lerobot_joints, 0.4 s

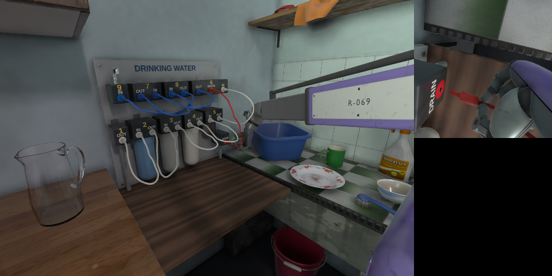R joints 29 79 292 29 -75 81, 803 -270 113, 47 77 -43, -12 -42 -90, 0, tips 18 40 104, 19 55 104, 7 32 70, -8 29 64, -17 31 56. Torso joints 708. Base. Camera 128 370 462, 77 -56 -31, -60 -80 -3
{"j1.pos": 29.4, "j2.pos": 78.8, "j3.pos": 291.6, "j4.pos": 28.7, "j5.pos": -75.4, "j6.pos": 80.9, "grip.pos": 0, "thumb_x.pos": 17.8, "thumb_y.pos": 39.5, "thumb_z.pos": 103.7, "index_x.pos": 19.2, "index_y.pos": 55.4, "index_z.pos": 103.8, "middle_x.pos": 6.7, "middle_y.pos": 32.5, "middle_z.pos": 70.2, "ring_x.pos": -7.6, "ring_y.pos": 28.7, "ring_z.pos": 64.1, "little_x.pos": -17.0, "little_y.pos": 31.0, "little_z.pos": 56.4, "t1.pos": 708.1, "forward.pos": 0.0, "left.pos": 0.0, "turn_left.pos": 0.0}

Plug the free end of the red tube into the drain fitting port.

{"j1.pos": 29.0, "j2.pos": 78.5, "j3.pos": 297.8, "j4.pos": 30.0, "j5.pos": -72.9, "j6.pos": 80.4, "grip.pos": 0, "thumb_x.pos": 21.6, "thumb_y.pos": 63.0, "thumb_z.pos": 84.9, "index_x.pos": 25.3, "index_y.pos": 34.2, "index_z.pos": 83.8, "middle_x.pos": 6.6, "middle_y.pos": 31.7, "middle_z.pos": 70.2, "ring_x.pos": -7.8, "ring_y.pos": 29.0, "ring_z.pos": 63.0, "little_x.pos": -16.2, "little_y.pos": 31.1, "little_z.pos": 57.8, "t1.pos": 708.1, "forward.pos": 0.0, "left.pos": 0.0, "turn_left.pos": 0.0}
